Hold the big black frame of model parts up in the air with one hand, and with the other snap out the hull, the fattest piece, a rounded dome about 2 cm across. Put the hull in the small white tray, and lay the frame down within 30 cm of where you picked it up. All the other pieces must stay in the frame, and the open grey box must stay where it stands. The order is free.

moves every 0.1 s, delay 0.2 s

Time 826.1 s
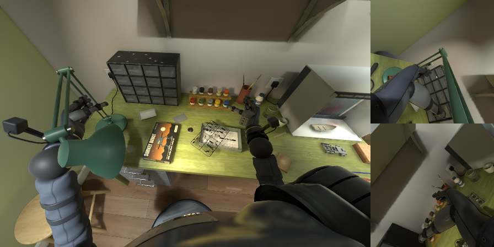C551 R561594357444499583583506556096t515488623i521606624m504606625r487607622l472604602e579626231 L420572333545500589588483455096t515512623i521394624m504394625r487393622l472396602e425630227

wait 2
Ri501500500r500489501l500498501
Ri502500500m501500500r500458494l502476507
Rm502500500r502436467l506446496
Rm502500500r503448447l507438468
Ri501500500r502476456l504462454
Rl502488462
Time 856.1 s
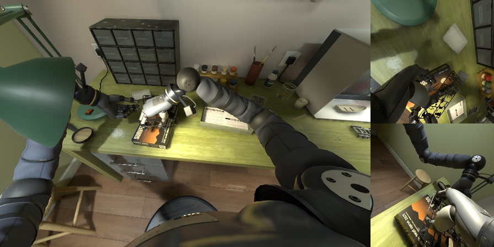C552 R471597325481598501405482474031t515525623i523576624m506565622r490543556l478542551e573588324 L449589347593527526532407481027t515474624i524432625m506432625r490460566l479461559e393597266

hold
R500500500
L500500500
hold
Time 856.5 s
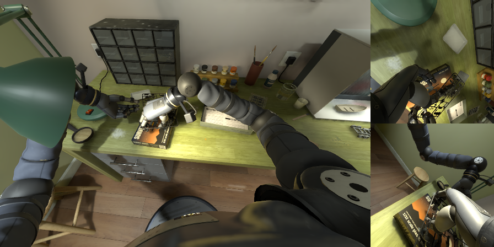C552 R471598324479598507405482474031t514525622i523576624m506564622r490543556l478542551e574589323 L449590347593527526532407482027t515474624i524432625m506432625r490460566l479461559e393597266

hold
R500499500501500500500 L504500500501500500500
L508500501
L512500502502500501500
L515500503503500501500
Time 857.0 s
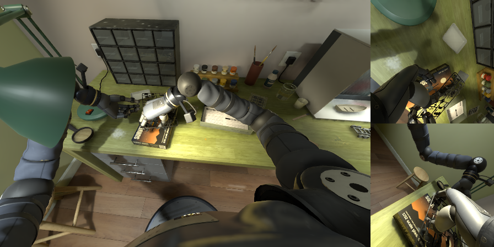C552 R470598325479598508405482474031t514525622i523576624m506564622r490543556l478542551e574588323 L450590348593527526532407481027t515474624i524432625m506432625r490460566l479461559e394598266

L516501503
L514503503
L511502502
L507501501
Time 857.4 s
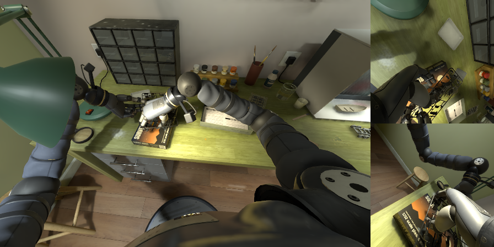C552 R470598325479598508405482474031t514525622i523576624m506564622r490543556l478542551e574588323 L456590349593527526533408478027t515474624i524432625m506432625r490460566l479461559e396599268

Rt503517496m500499500 L503500501
hold
L500500500
Lt500497500i500503500m500504500
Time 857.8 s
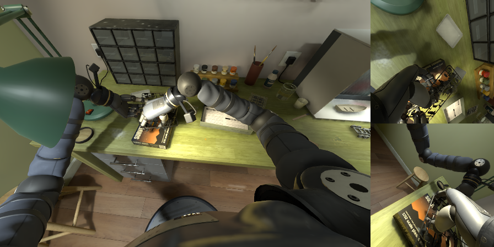C552 R470598325479598508405482474031t514525622i523576624m506564622r490543556l478542551e574588323 L459591350593527527533408478027t515474624i524432625m506432625r490460566l479461559e398599269

Lt500496500i500504500m500505500
Lt500496500i500504500m500505500
Lt500496500i500504500m500505500
Lt500497500i500504500m500505500
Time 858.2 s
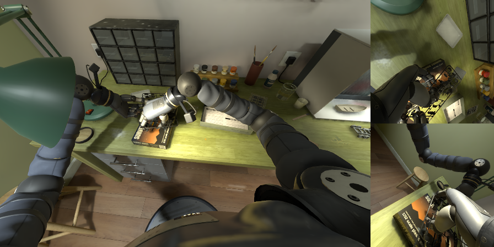C552 R470598325479598508405482474030t515525622i523576624m506564622r490543556l478542551e574588323 L459591350593527527533408478021t515471624i524435625m506436625r490460566l479461559e398599269

Lt500497500i500504500m500505500
Lt500496500i500505500m500505500
Li500505500m500505500
Lt500496500i500505500m500505500
